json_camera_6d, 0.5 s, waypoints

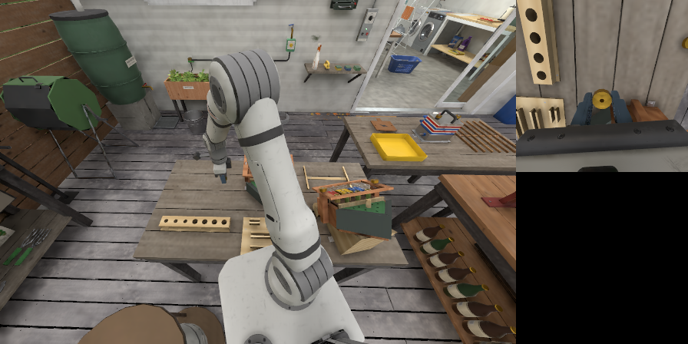R -159 27 800, 0 65 76, -12 -76 64, 29. Base. Head -17 50. Camera 789, 0 -65 -76
{"arm": {"position": [-0.159, 0.027, 0.800], "rotation": [-0.992, 0.093, -0.081, -0.123, -0.756, 0.643], "gripper": 0.029}, "base": [0.000, 0.000, 0.000], "head": [-0.299, 0.868]}

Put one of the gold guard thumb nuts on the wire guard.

{"arm": {"position": [-0.084, -0.060, 0.829], "rotation": [-0.913, 0.314, -0.261, -0.408, -0.698, 0.588], "gripper": 0.020}, "base": [0.000, 0.000, 0.000], "head": [-0.299, 0.867]}
